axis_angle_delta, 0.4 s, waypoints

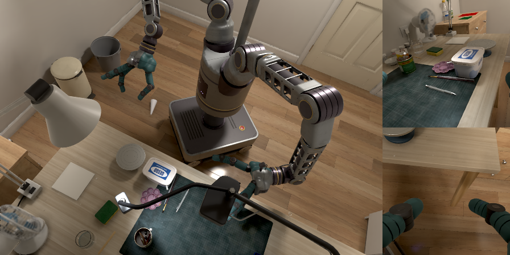R 607 37 884, 51 48 -72, 75 -66 10, 78, tips 0 -55 232, 37 164 207, 0 52 235, -37 164 207. L 324 659 908, 96 -26 -10, -27 -95 -17, 202, tips 0 119 232, 37 -164 206, 0 -117 234, -37 -164 206. Camera 659 937 2017, -23 -45 -86, -94 32 8

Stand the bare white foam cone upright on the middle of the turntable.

right position: -3.0 -9.8 -2.5; rotation: -0.63 0.61 0.48 3.4; gripper: 7.7; thumb: 0.0 0.0 0.0; index: 0.0 -0.1 0.1; middle: 0.0 0.1 0.0; ring: 0.0 0.0 0.0
left position: 0.0 0.0 0.0; rotation: 0.60 0.10 0.79 0.2; thumb: 0.0 0.0 0.0; index: 0.0 0.0 0.0; ring: 0.0 0.0 0.0
